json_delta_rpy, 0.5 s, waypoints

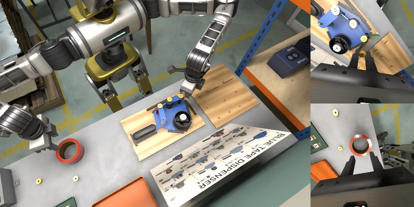R 264 -406 1004, 0 0 -100, -96 29 0, 44. L 412 129 983, -1 0 -100, -37 93 1, 20. Base. Camera 653 -209 1659, -38 26 -89, 61 79 -3

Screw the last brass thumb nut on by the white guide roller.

{"right": {"position": {"x": 0.2, "y": 0.0, "z": 0.3}}, "left": {"position": {"x": 8.6, "y": -128.8, "z": -4.4}, "rotation": {"roll": -0.7, "pitch": 0.0, "yaw": 21.3}, "grip": 0.12}}
